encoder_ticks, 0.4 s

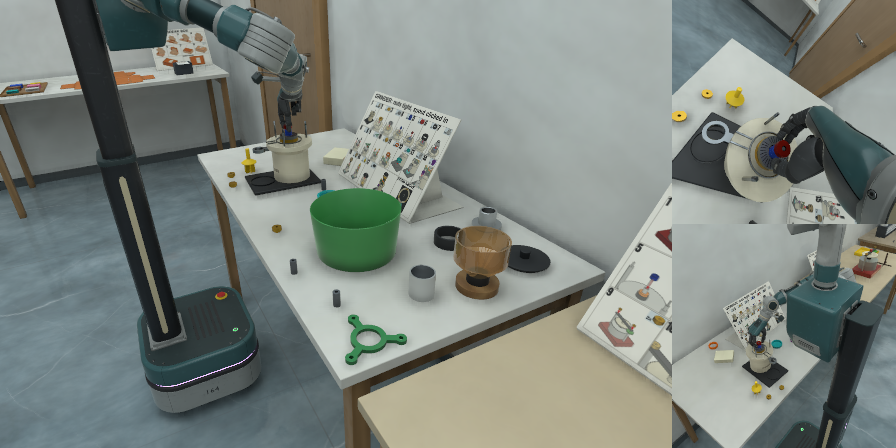R joints 58 51 -90 110 76 -41 -25, 412 -51 928, -1 -2 -100, 17 99 -2, 30, tips 14 24 124, 23 69 125, 6 70 125, -10 41 62, -22 40 56. Torso joints 843. Base. Camera -42 -1395 1333, 36 80 -48, 90 -43 -4
2708,2624,1022,3303,2916,1585,1766,30,14,24,124,23,69,125,6,70,125,-10,41,62,-22,40,56,843,0,0,2048

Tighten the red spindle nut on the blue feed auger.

2755,2509,1029,3122,3242,1317,1136,30,14,25,124,23,68,125,6,69,125,-10,40,65,-22,40,58,844,0,0,2048
